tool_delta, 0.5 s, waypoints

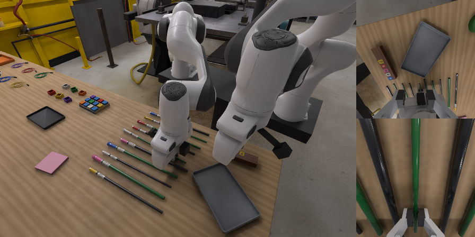R -8 547 436, 0 100 0, 54 0 84, 6. L 159 376 324, 0 100 0, -67 0 -74, 32. Camera 562, 1 65 76, 100 -1 0

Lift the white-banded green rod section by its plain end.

R505509440500500479494 L490504504500500511500
